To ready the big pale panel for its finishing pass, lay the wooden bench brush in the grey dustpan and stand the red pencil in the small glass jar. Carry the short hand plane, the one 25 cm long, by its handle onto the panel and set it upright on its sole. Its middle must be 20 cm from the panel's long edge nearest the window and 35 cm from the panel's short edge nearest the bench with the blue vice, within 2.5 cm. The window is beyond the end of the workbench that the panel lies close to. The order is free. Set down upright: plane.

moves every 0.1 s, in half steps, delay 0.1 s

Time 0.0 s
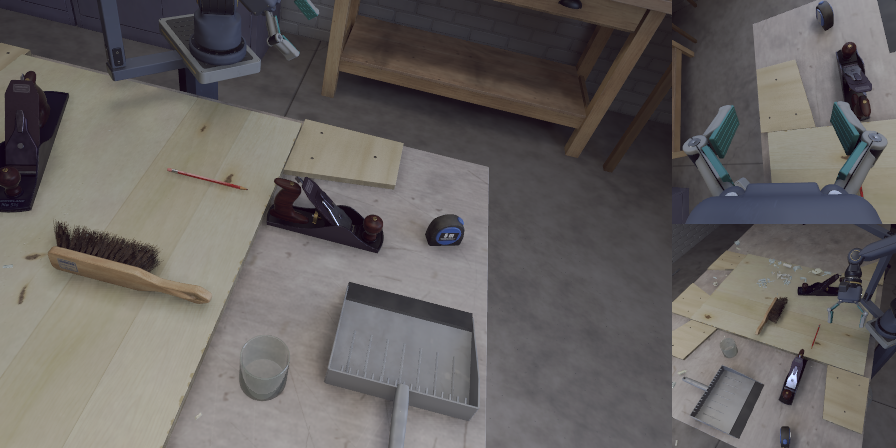C546 R504619478572570502475528407096e453554547

hold
R494504499
R483512496498500498460
R467524491496500498460
R450538487492500499460
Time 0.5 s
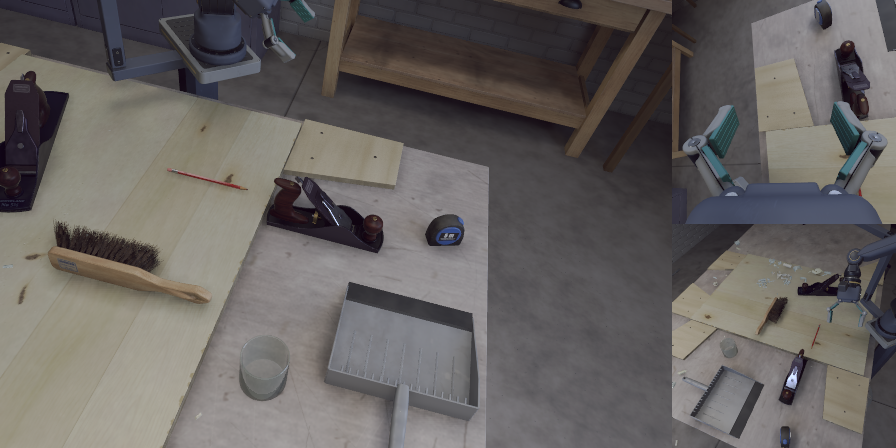C546 R502621477572569501476527407096e453554546

R434550483490498497460
R424560480490498497460
R421566478490500497460
R423570478488500497460
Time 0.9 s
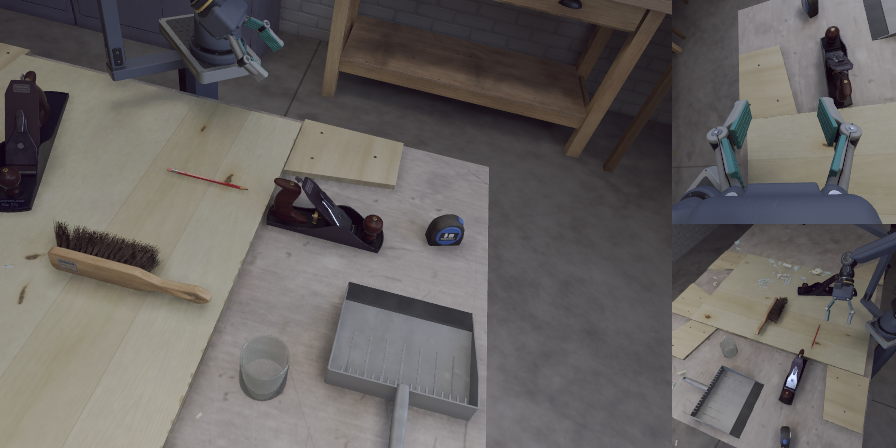C546 R487632474574567497477521405068e453554540

R424572480488498499500
R426574481488498499500
R428576481488500499500
R428578481490500499500
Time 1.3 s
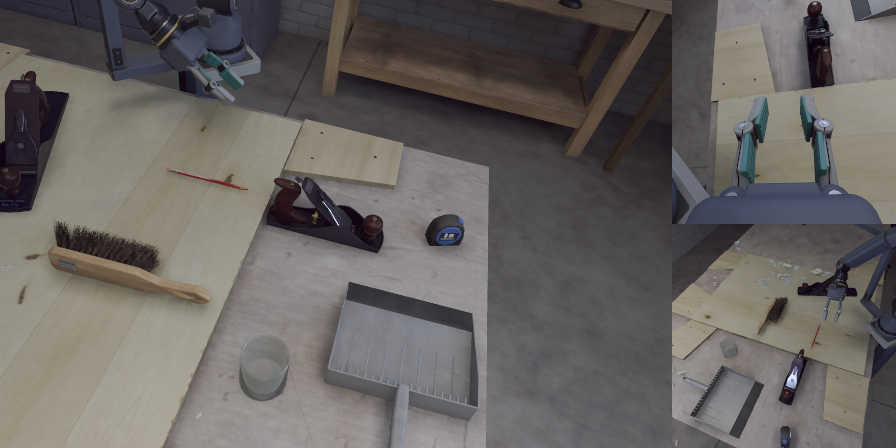C546 R470648469576564491478513403033e451557523

R430578479490500499500
R432580481488500501500
R436576482488500501500
R444570486490500501500
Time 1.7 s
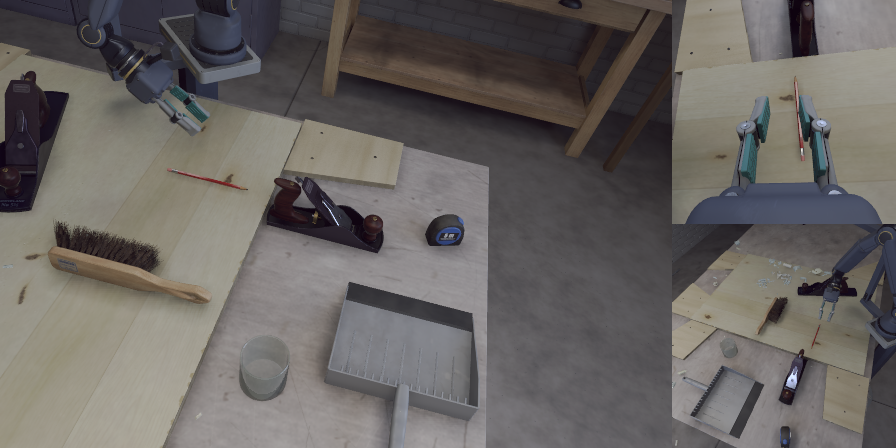C546 R455666465577562486478505403032e442566502

R459554490494500501500
R473536493496500500500
R485518495
R494506499
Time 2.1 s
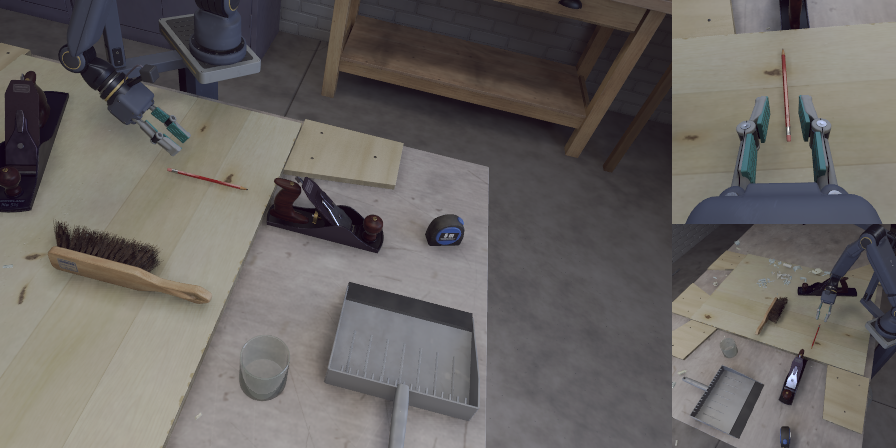C546 R446676463577561483478500402032e434576492

hold
hold
R502500500
R504506500
R508514497
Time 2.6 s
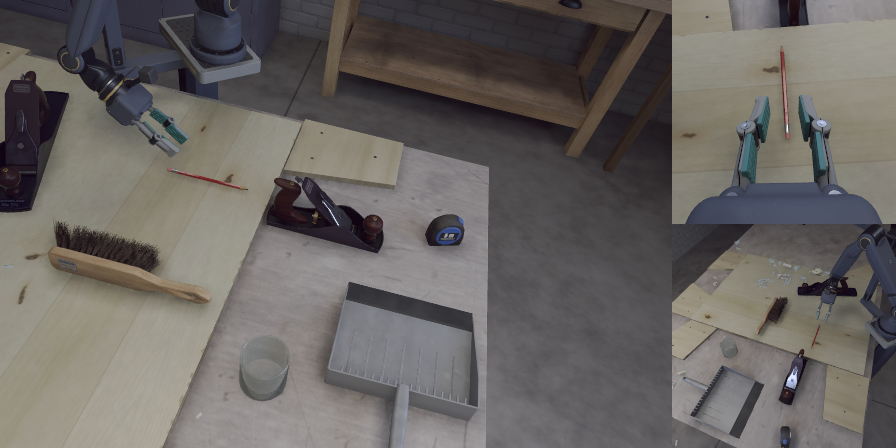C546 R446677463577562483478500402032e433576491

R514528497
R518540496e501526472
R520548496
R518548496
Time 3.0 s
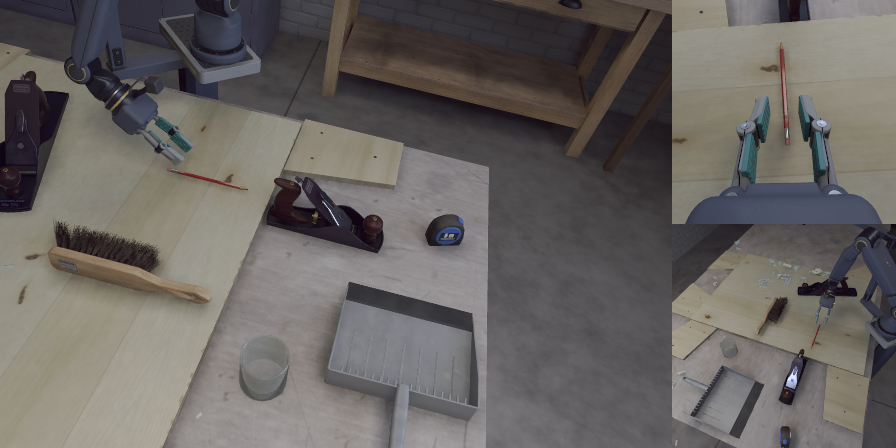C546 R449682462577561483478500402032e433580487

R514540497
R506530497
R502518500
R500510500
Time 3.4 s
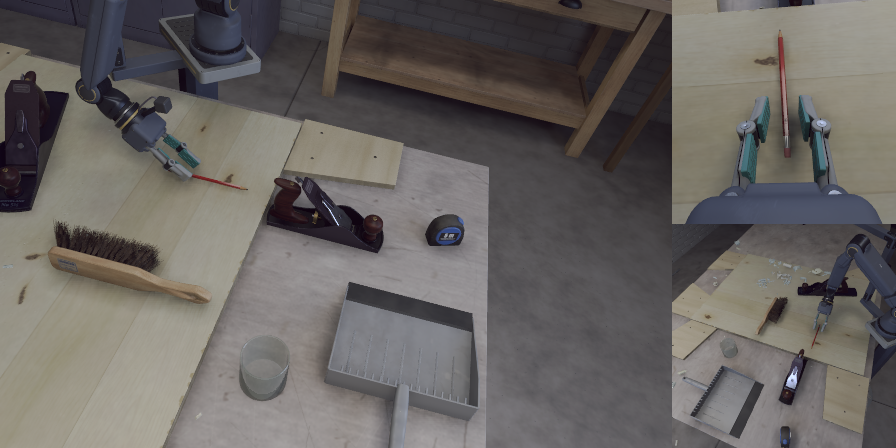C546 R452691461577561483478500402032e432587482

R500504500
hold
hold
R500504500500500500490
R500504500500500500490
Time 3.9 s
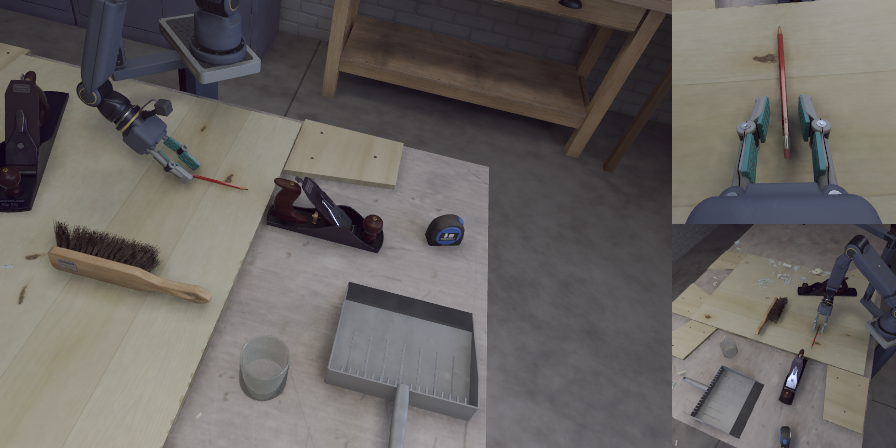C546 R452692461577561483478500402032e432587481

R500504500500500502490
hold
hold
R500504500500502500472
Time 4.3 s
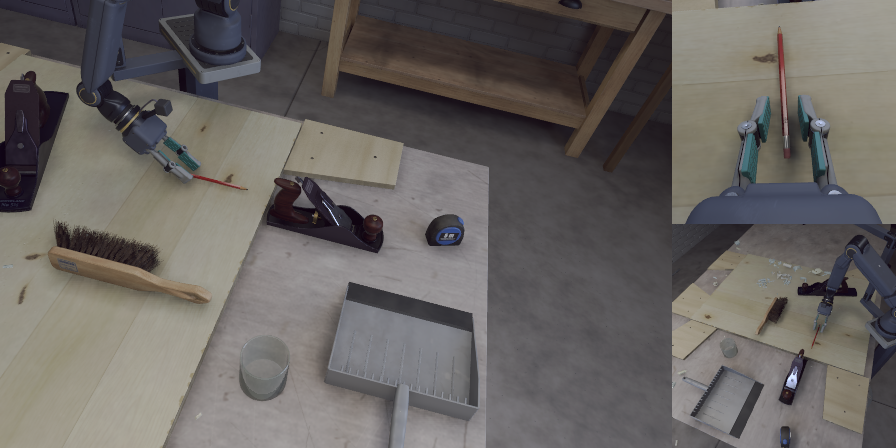C546 R452692461577561483478500402028e432587481

R500504498
R500504498500500502500
hold
hold
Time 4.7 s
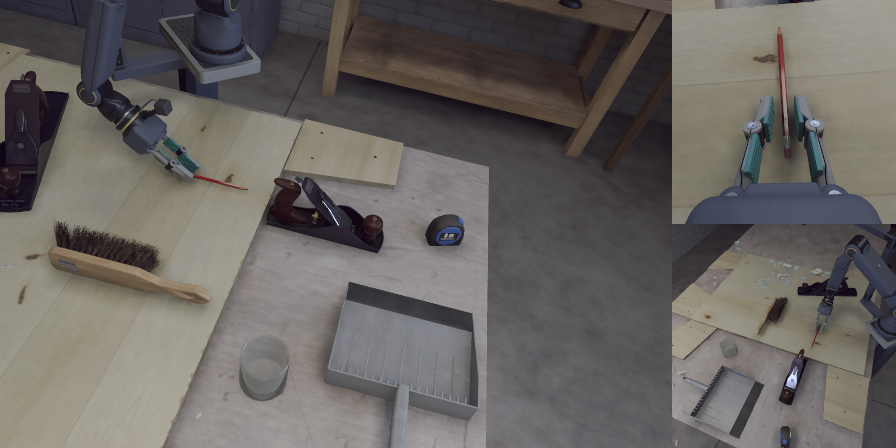C546 R452692461577561483478500402022e431587481

hold
hold
hold
hold
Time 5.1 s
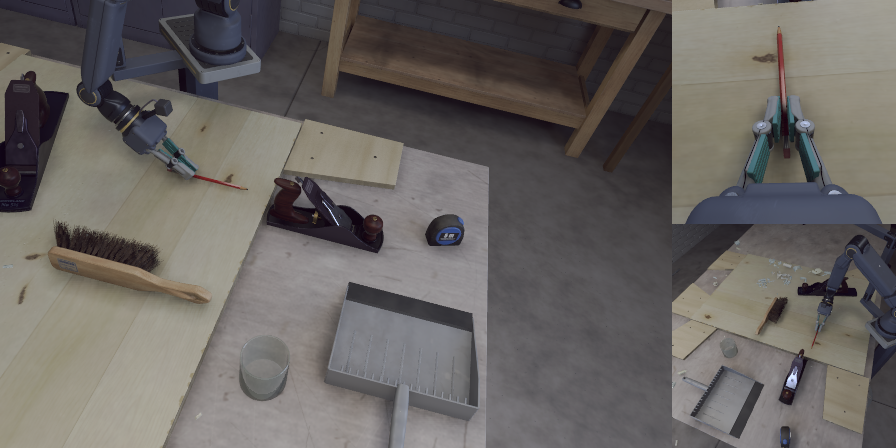C546 R452692461577561483478500402007e432587481

hold
hold
R500494500
R502482498
R505468489496498504500
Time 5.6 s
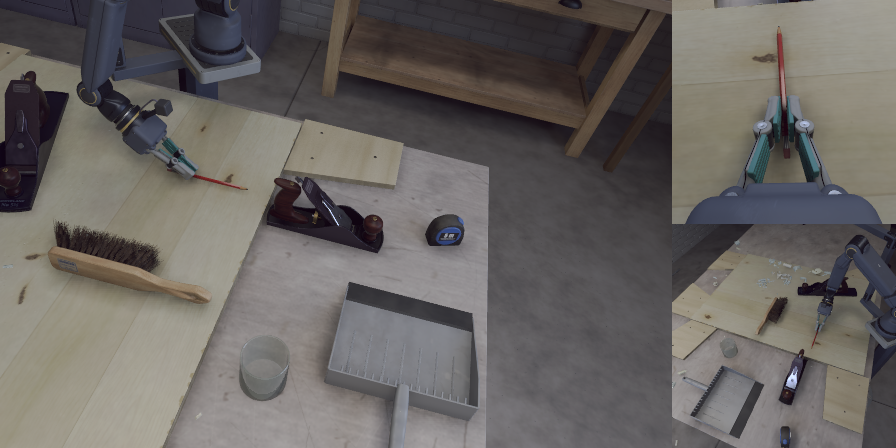C546 R452692461577562483478500402006e432587482

R510456477493494509500
R516450458487492513500
R520450444484488516500
R526452435480486520500
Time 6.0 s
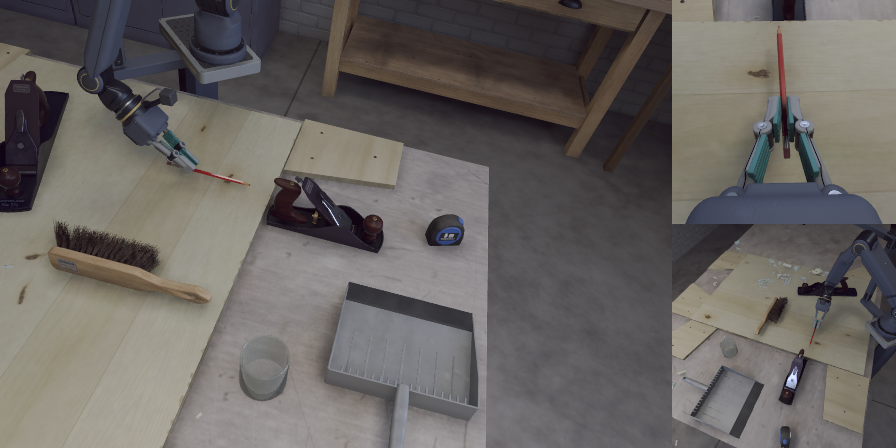C546 R453685458574565482481495402006e438579487

R529456429478486524500
R529460427478486524500
R527462427478486524500
R527464425476486525500
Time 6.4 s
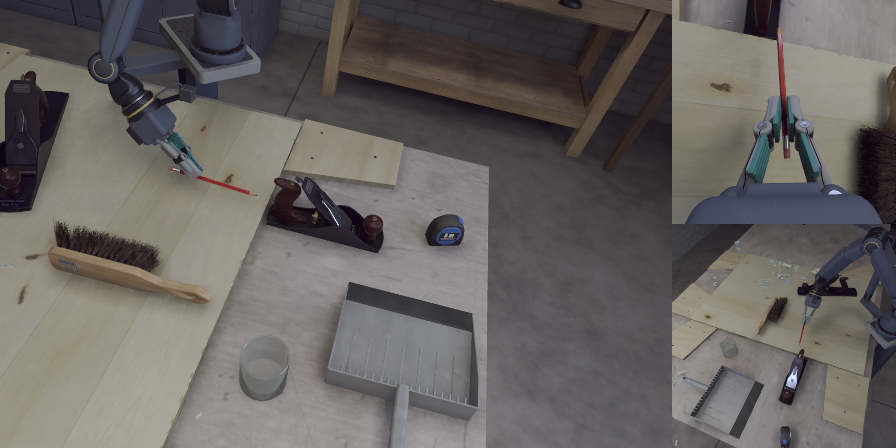C546 R460673441563575479496477403006e448572492

R527466425476484525500
R529466427476484523500
R529468427476486523500
R527470427478486524500
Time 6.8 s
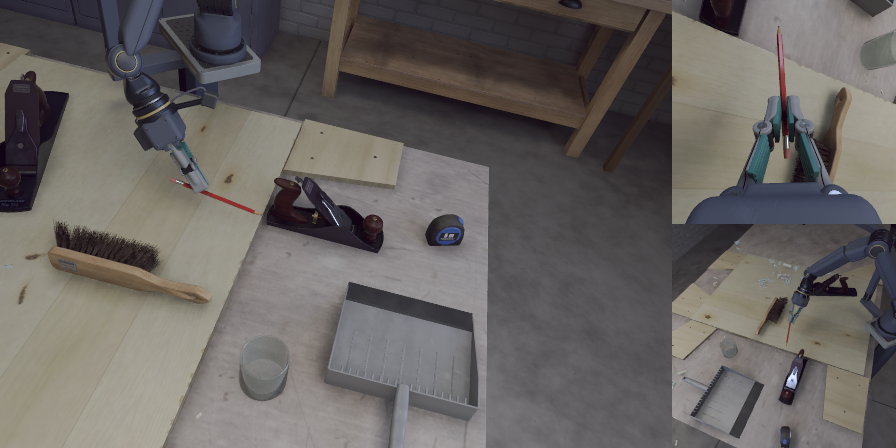C546 R465667426553581474511463408006e455571493

R527472427478486524500
R527474425476486525500
R527476425476486525500
R527478427476486525500
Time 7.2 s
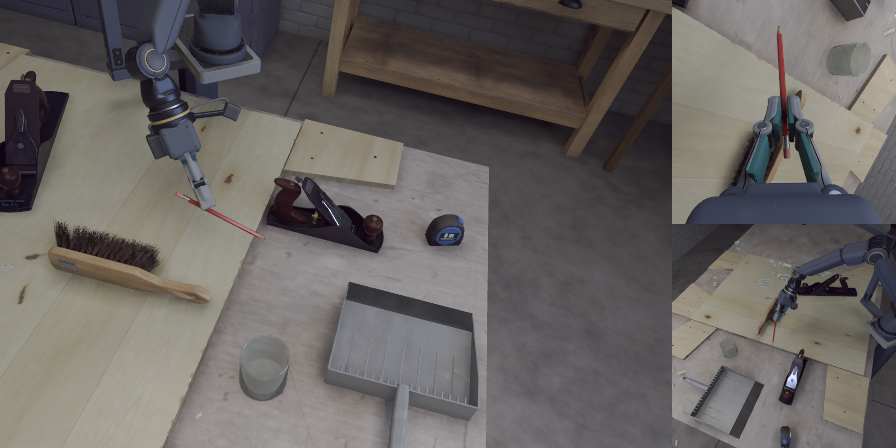C546 R472659408539585464531451419006e461573491

R529480427476486525500
R528482425478484524500
R527484425478484524500
R527484427476486525500
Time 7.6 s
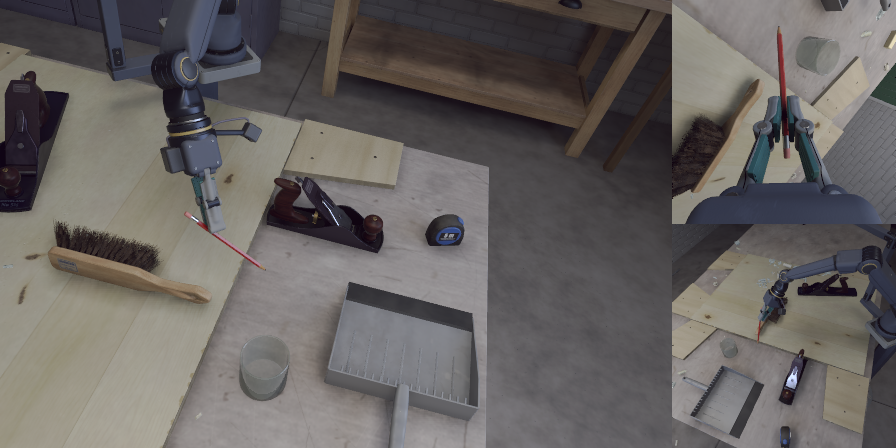C546 R477655393529584455548446430006e468579486

R527486427476486523500
R528488425476484523500
R527490425476486525500
R523492433480488522500
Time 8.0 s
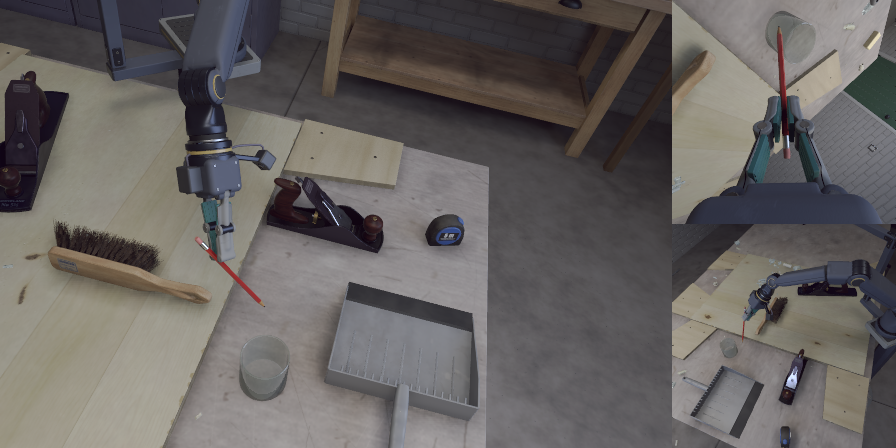C546 R484651375519580443567447449006e474588480

R521494446484488518500
R514498460487492513500
R506500475491496507500
R503500490496498502500
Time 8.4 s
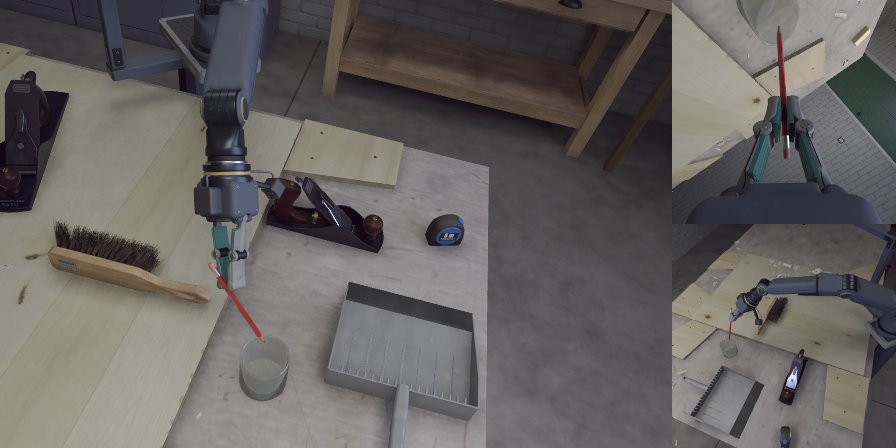C546 R489650363514575435578451460006e477599474

hold
hold
R500508500
R502516498
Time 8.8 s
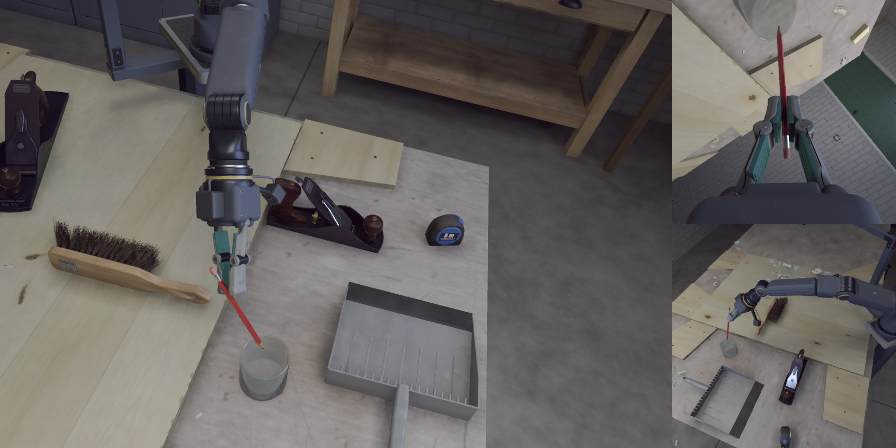C546 R489650361513573433579452463006e477601473

R506530497
R508540497
R510552499
R512560499
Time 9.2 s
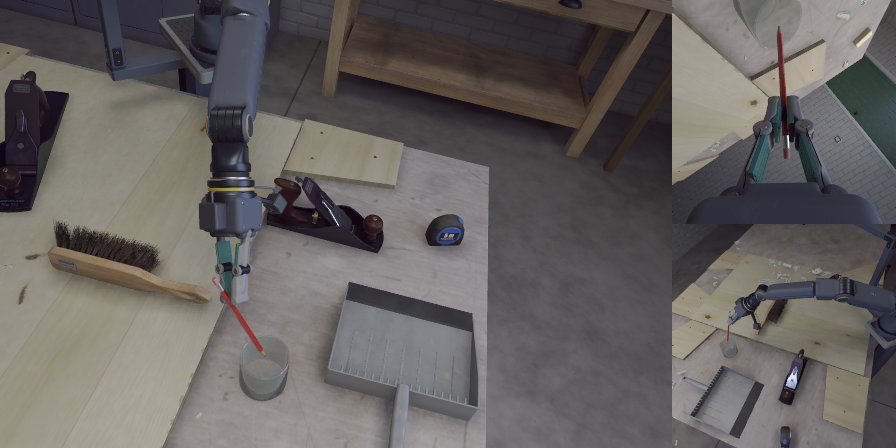C546 R490656361513573433579452462006e478603472

R512558497
R512552497
R510540497
R506530499
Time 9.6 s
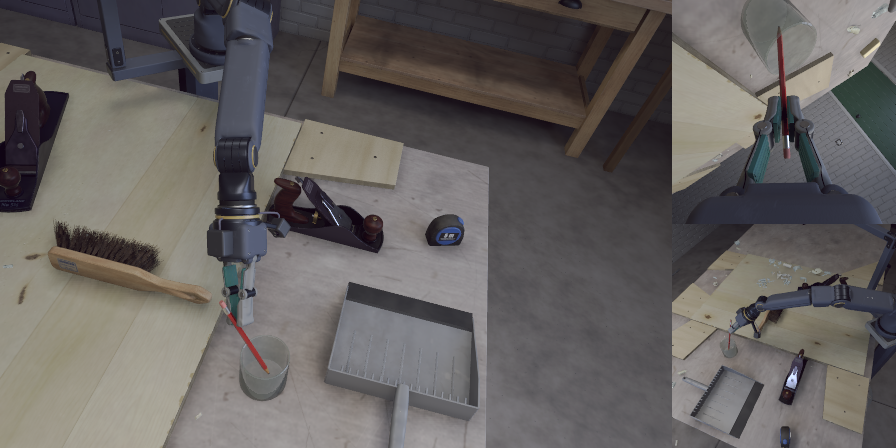C546 R492667360513573433579452462006e479609470

R504520500
R502512500500500500529
hold
hold
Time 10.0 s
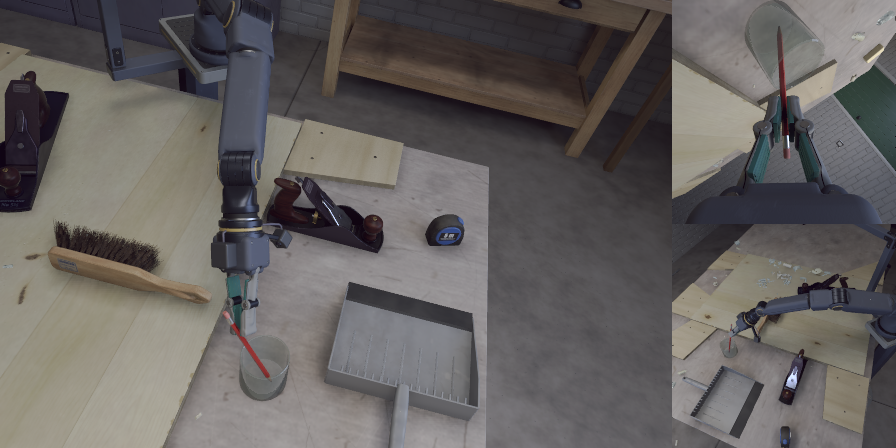C546 R494673360513573433579452463006e480612470

hold
hold
hold
hold
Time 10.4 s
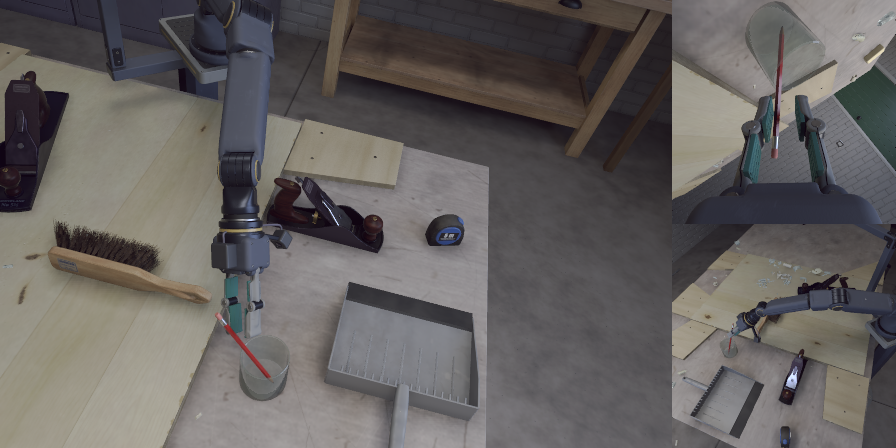C546 R494673360513573433579452462029e480612470

hold
hold
hold
R500492504
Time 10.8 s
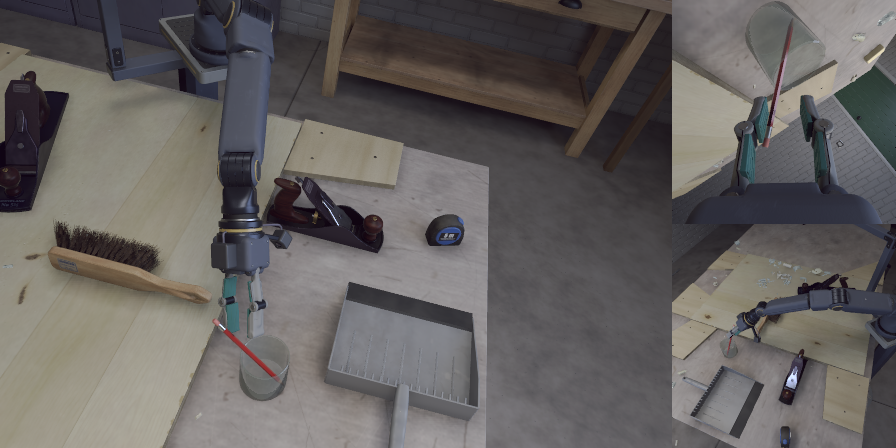C546 R494673360513573433579452462036e480612470

R499482510
R496468521
R493456527500500500540e509446525
R487450531504502498540
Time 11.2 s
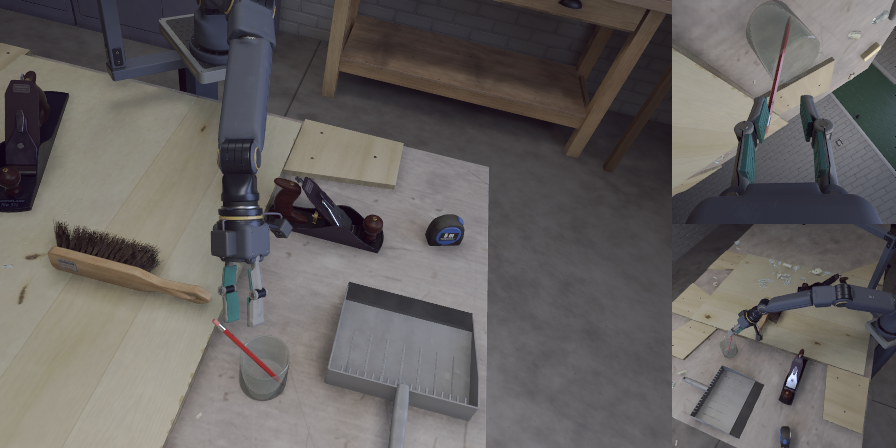C546 R493669362513573433579452463036e480607472

R479452534509504493540
R471464531513508487540
R463480528516510480540
R456490525522512478540
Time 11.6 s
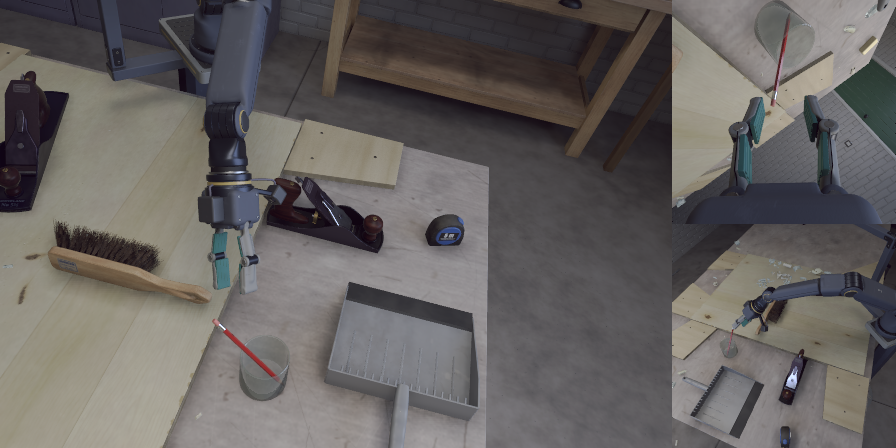C546 R488659370516577438574449456048e479595477

R452494523524514477540
R454498521522516476536
R454500523522514476500
R454500523524514475500
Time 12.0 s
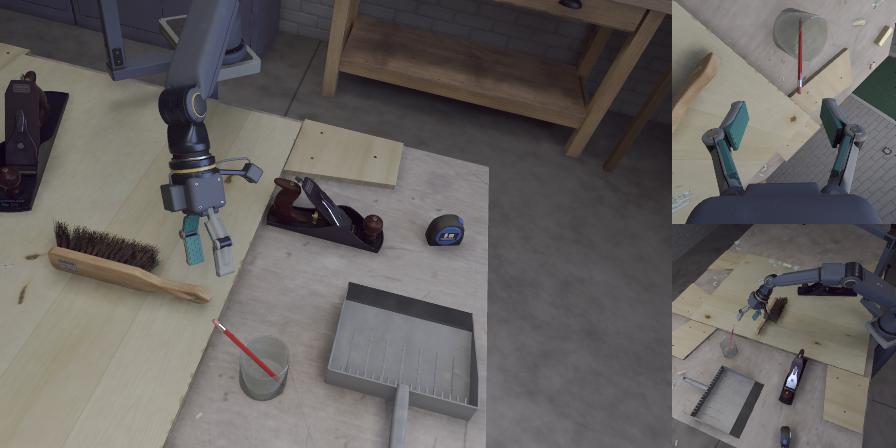C546 R478658375524582449558445440082e470592476

R454500523524514475500
R454502523524514475500
R454504523524514475500
R452506521522514476500
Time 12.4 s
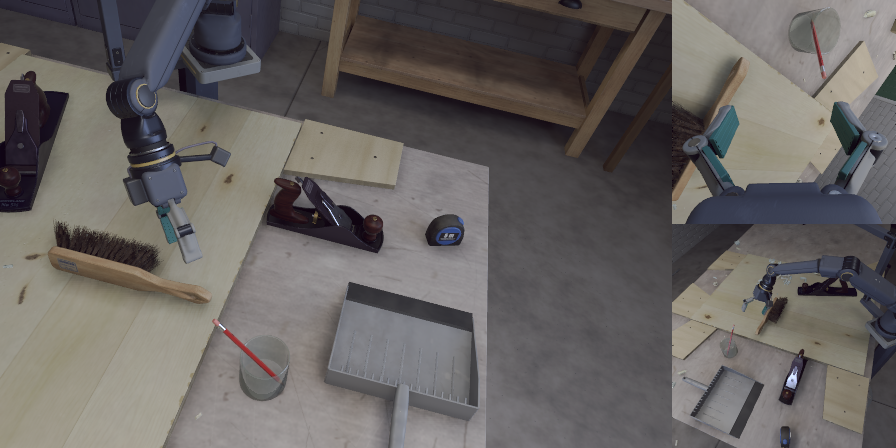C546 R468658380535585460540448425096e461592475

R454506521522514476500
R454506523524514475500
R454508523524514475500
R452510523522514476500
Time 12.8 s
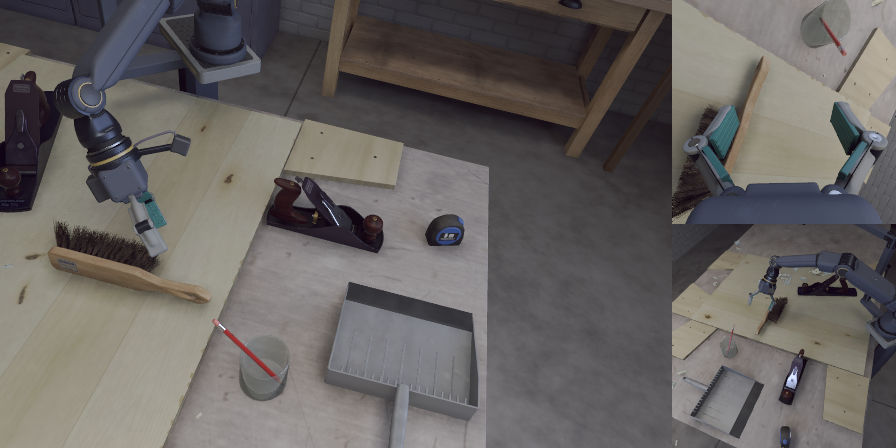C546 R457659385547583470522456413096e451595473

R454510523522514476500
R454512523524514475500
R454512521524514475500
R454514521522514476500
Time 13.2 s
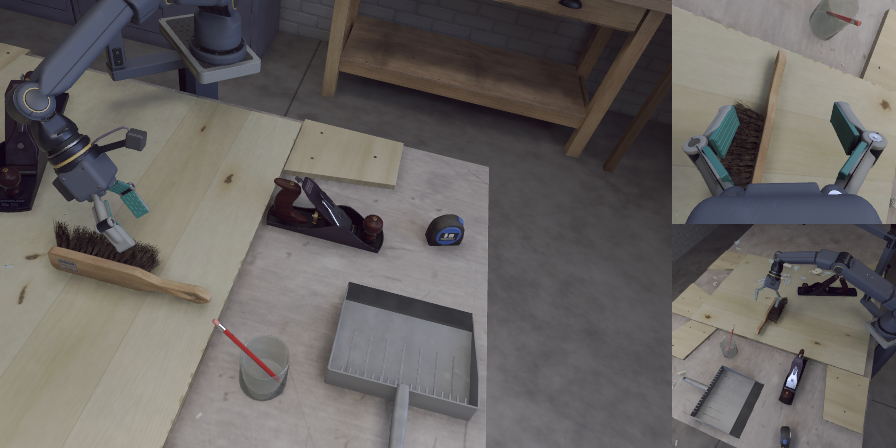C546 R447662390560577478505469405096e441600471

R454514523522514476500
R454516523524514475500
R454516521522514476500
R460516518520512478500
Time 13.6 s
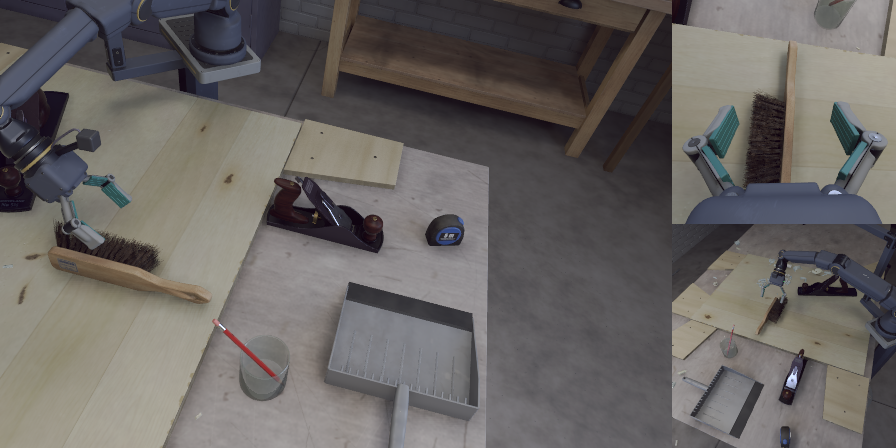C546 R437665395571568483490487401096e430609470

R465514516516510482500
R477510512511508487500
R487506507507504491500
R492502503504502498500
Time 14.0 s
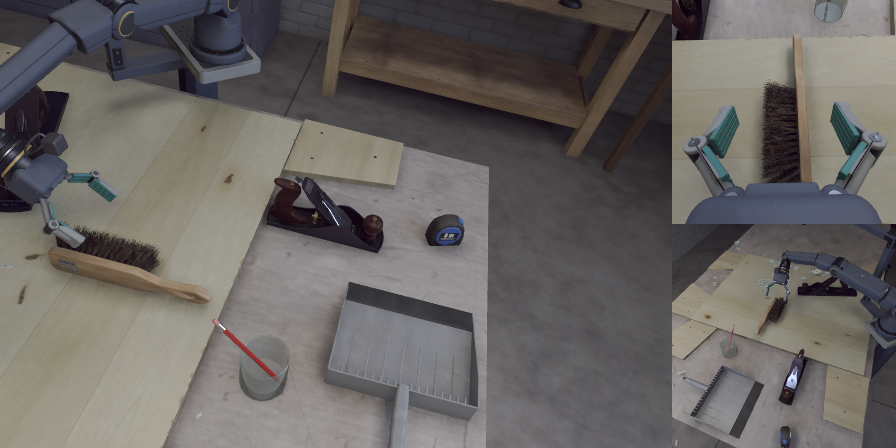C546 R430667398578560485482499402096e422617471

R498502500
R500500500500500500500
hold
hold
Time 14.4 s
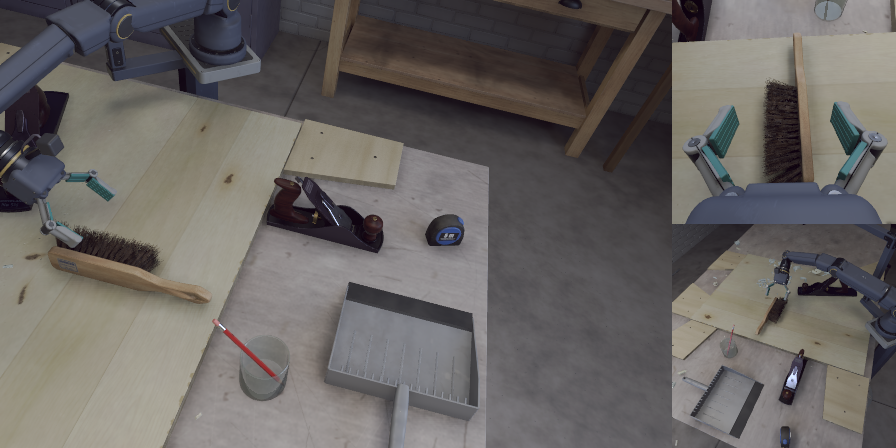C546 R430668399579560485481500402096e421618471

R504508500
R506518499
R508534497
R512548497
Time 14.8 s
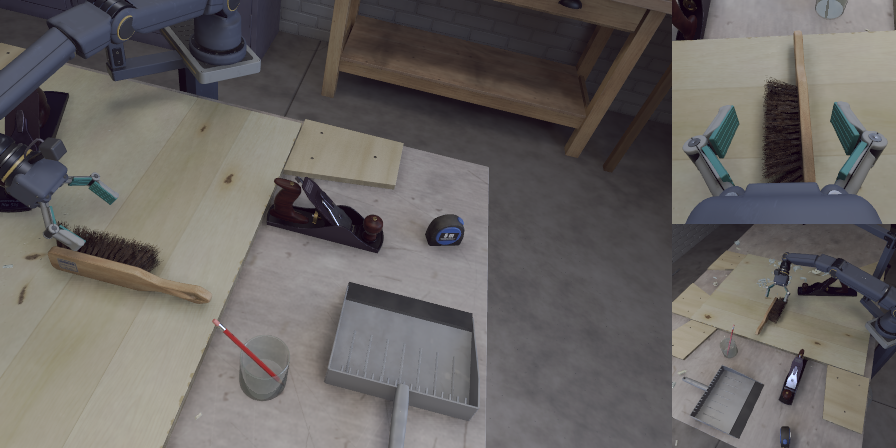C546 R430670398579560485481500402096e421619471

R514558497
R512562497
R510556497
R506544497
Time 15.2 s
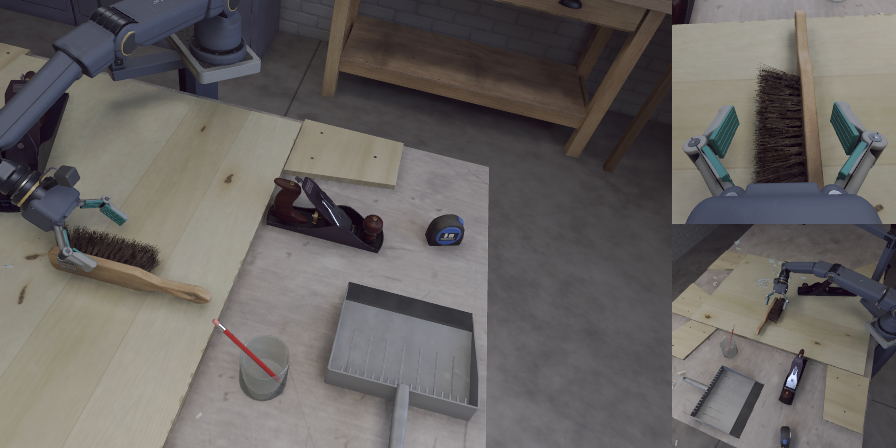C546 R433683398579560485482500402096e422625469

R502528500
R500516500
hold
R500502500
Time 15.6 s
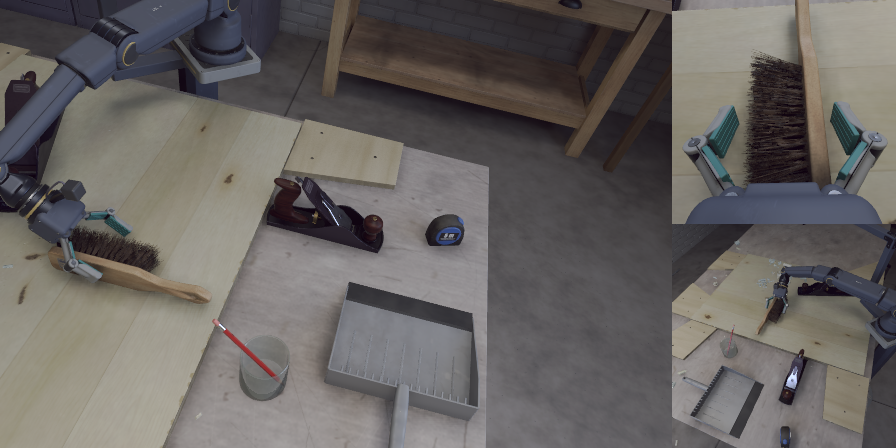C546 R434689398579560485481500402096e422630469

R500500500500500500460
R500500500500500500460
R500500500500500500460
hold
R500500500500500500460
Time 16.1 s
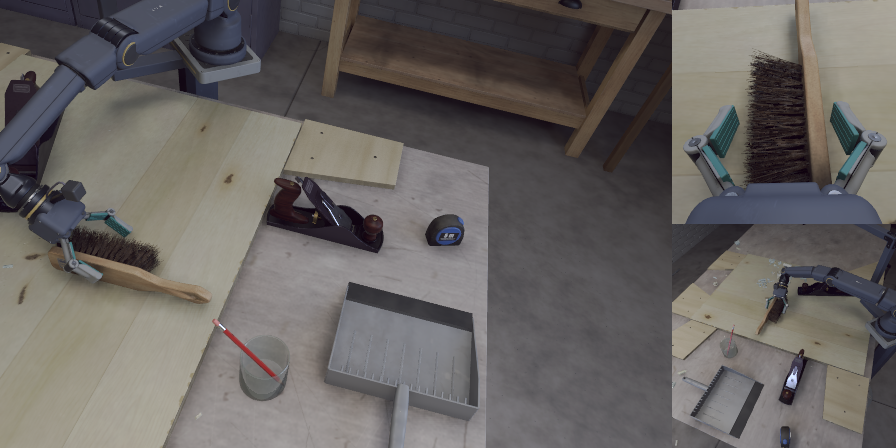C546 R434689398579560485481500402096e422630469

R500500500500500500460
R500500500500500500460
R500500500500500500460
R500500500500500500490
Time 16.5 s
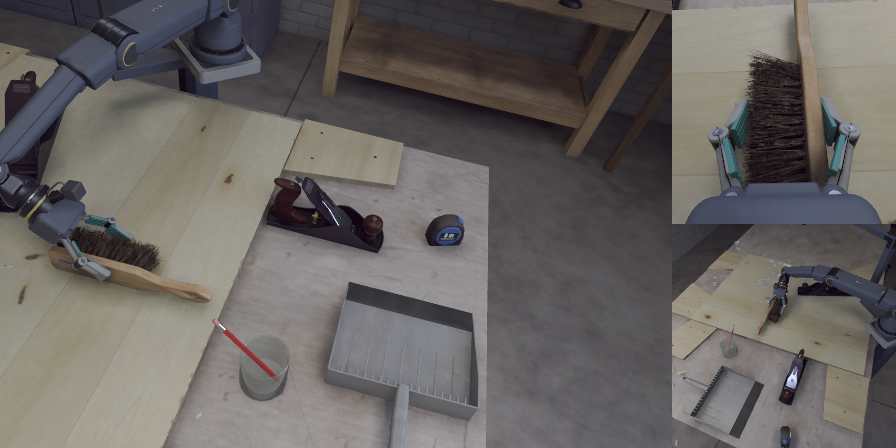C546 R434689398579560485481500402071e422630469

R500500500500500500490
R500500500500500500490
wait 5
R500490500
R502476500
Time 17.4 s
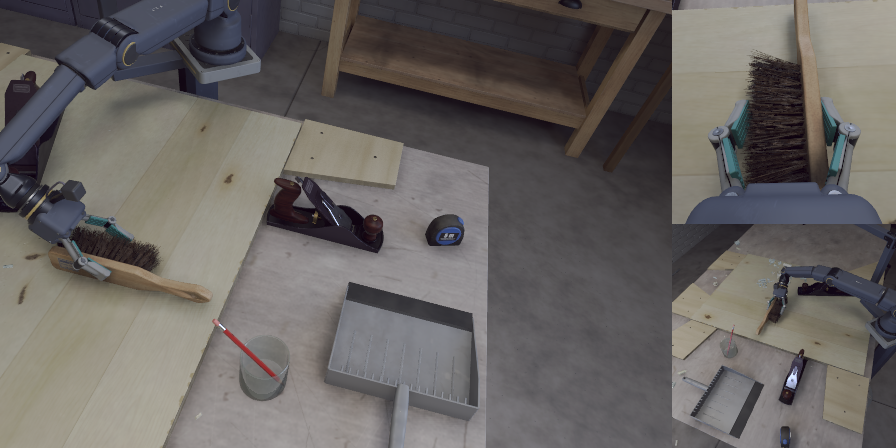C546 R434689398579560485481500402071e422630469

R516460498500502500500
R534450499500504500500
R558450498502508500500e548414499
R578460496502512502500
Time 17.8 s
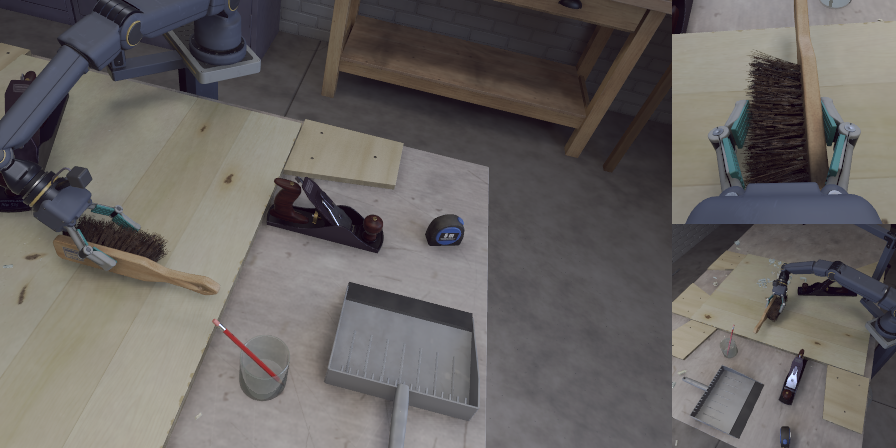C546 R439680397578560483479500402071e425620469

R594470494502514502500
R602476496502514500500
R606482495500516500500
R608484495500516500500
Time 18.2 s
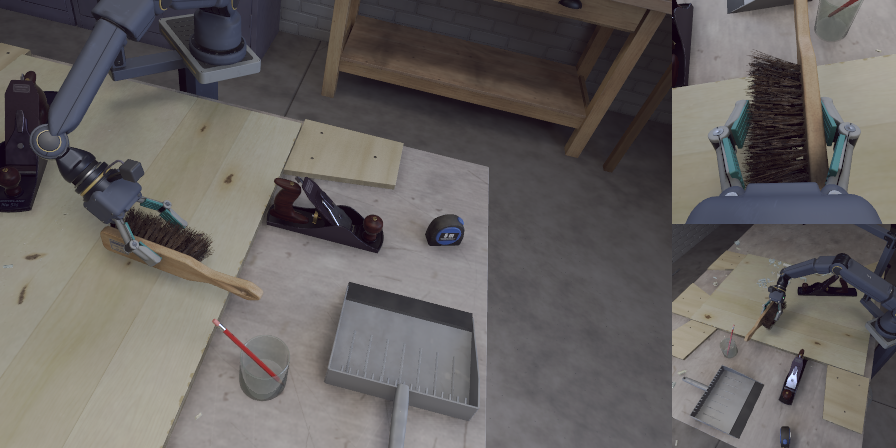C546 R457674396576561477470501405071e438603470

R608488495502516500500
R608490495502516500500
R608492495502516500500
R608494495500516500500
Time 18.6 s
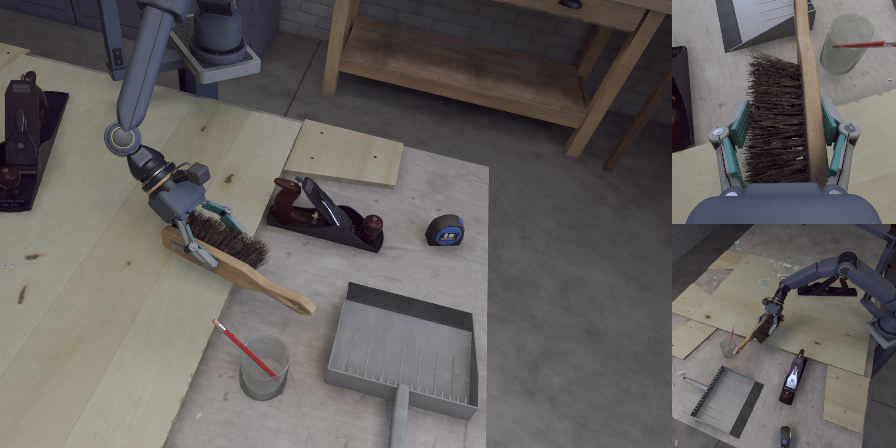C546 R484671395572561467456502410071e451594473

R608496493500518500500
R610500495502518500500
R608504495502516500500
R608506495500516500500e565506509
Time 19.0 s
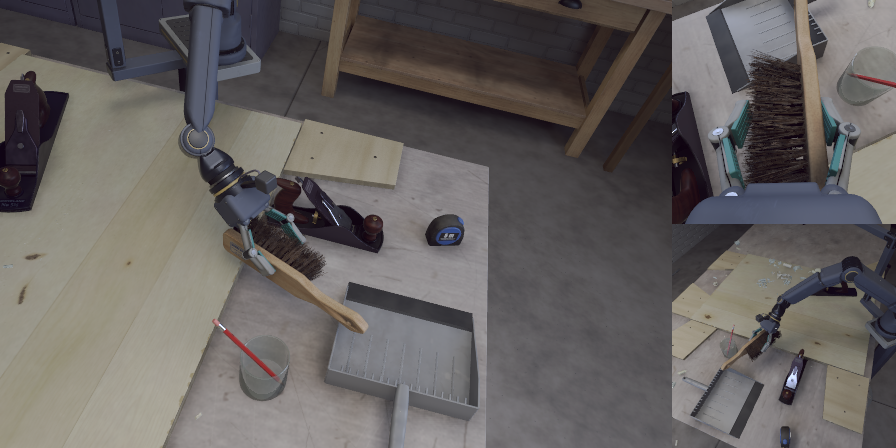C546 R509671393567562458445503417071e464590476

R606508495500516500500
R606510495500516500500
R606512493500516500500
R604514493502516500500
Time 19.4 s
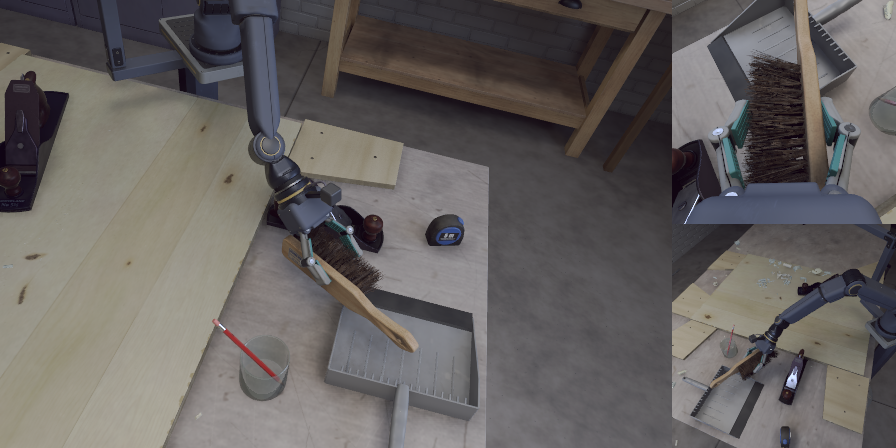C546 R532673392561562451435503424071e478593478

R594516494502516500500
R580514494500514500500
R558510494498508500500
R534506497498504500500
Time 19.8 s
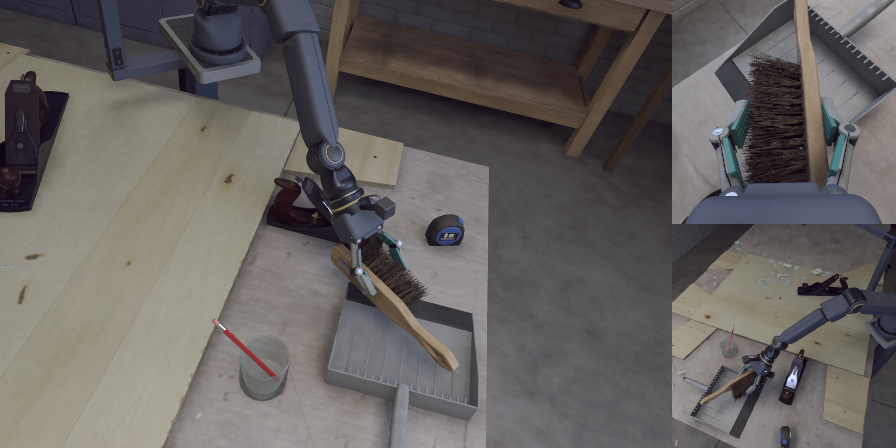C546 R552677391555563445427504432071e492601480

R516502498
hold
hold
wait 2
R500506498
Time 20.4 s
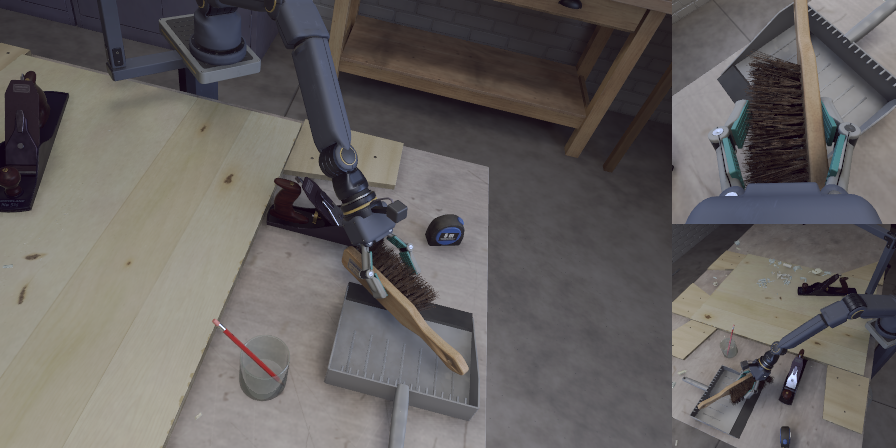C546 R555677391554563444426504432071e495604481

R502514498
R506526495
R507538491
R509546489
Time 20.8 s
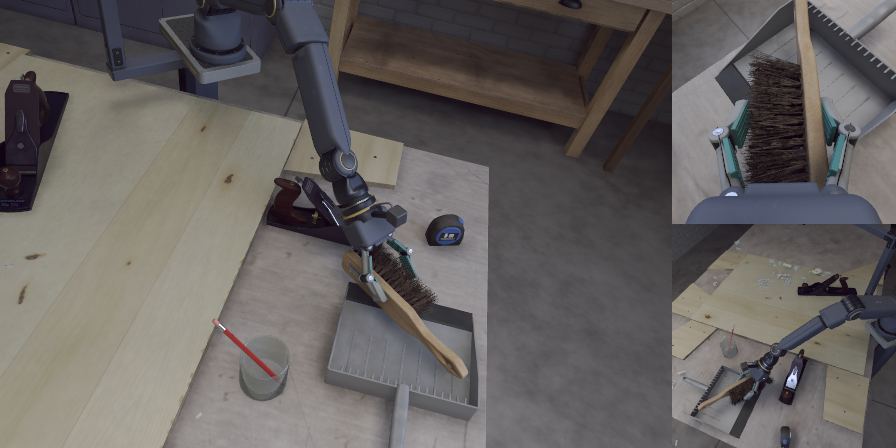C546 R555681390554563444426504432071e496606479

R511544489
R513534489
R513524489
R511514491
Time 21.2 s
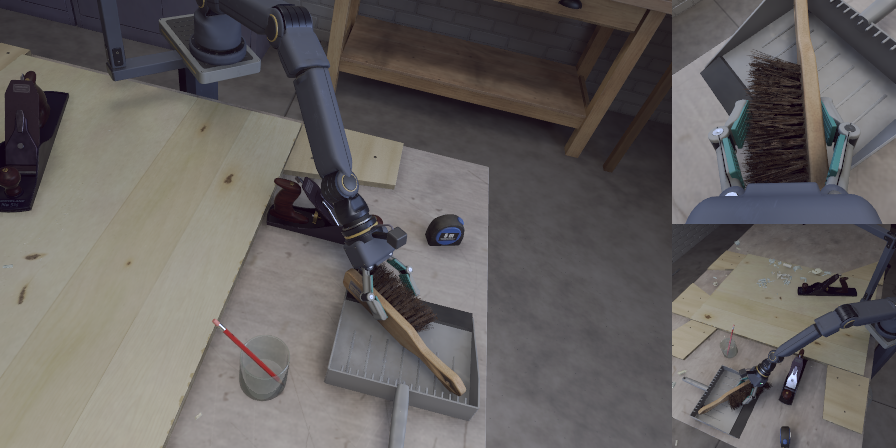C546 R557689388554563444426504432071e497616477

R507508493500500500518
hold
hold
hold
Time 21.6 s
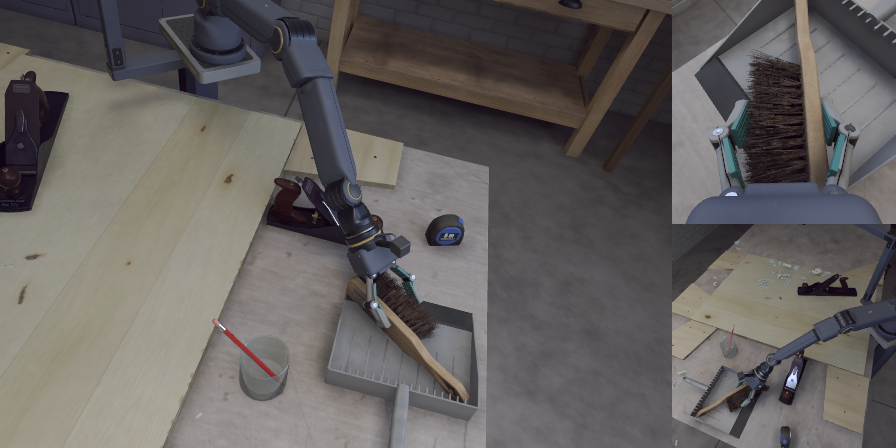C546 R559692387554563444427504432071e499621477

hold
hold
hold
hold
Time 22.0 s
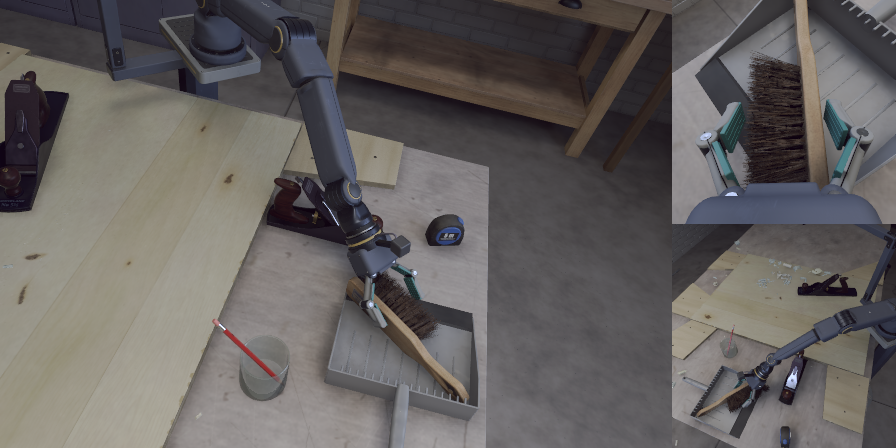C546 R559692386554563444426504432088e499621477

hold
hold
R496490502
R493478507
R485460514500502500500
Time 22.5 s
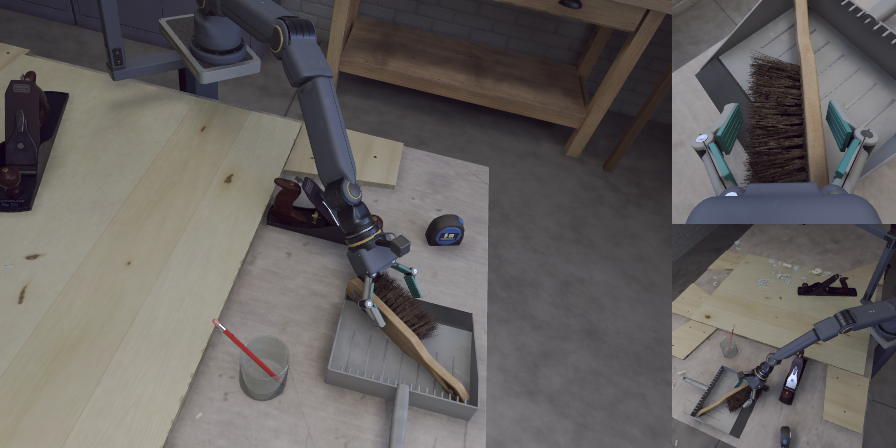C546 R559691387554563444426504432089e499620477

R482450522500504500500
R487466515e478452504
R497490506e477484492
Re479498488
